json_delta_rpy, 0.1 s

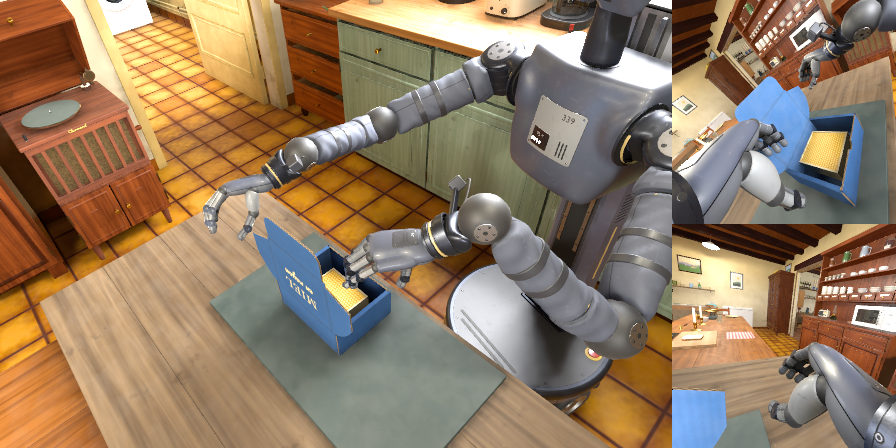R 824 -149 154, 57 40 -71, 81 -39 43, 42, tips 15 18 124, 21 75 125, 4 76 125, -12 76 122, -27 78 109. L 627 123 174, 26 -19 -95, -82 48 -32, 68, tips 15 2 125, 21 -83 126, 4 -80 125, -13 -82 122, -27 -97 106. Base. Camera 853 574 766, -26 -69 -68, -90 42 -9

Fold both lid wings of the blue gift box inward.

{"right": {"position": {"x": 0.6, "y": 2.1, "z": -0.3}}, "left": {"position": {"x": 1.0, "y": 13.0, "z": 0.9}, "rotation": {"roll": -3.0, "pitch": -1.1, "yaw": 6.9}, "grip": 0.56, "thumb": {"thumb_x": 0.0, "thumb_y": -1.6, "thumb_z": 0.1}, "index": {"index_x": 0.0, "index_y": -1.9, "index_z": 0.2}, "middle": {"middle_x": 0.0, "middle_y": 2.6, "middle_z": 0.0}, "ring": {"ring_x": 0.0, "ring_y": 2.8, "ring_z": 0.0}, "little": {"little_x": 0.0, "little_y": 8.5, "little_z": 0.3}}}
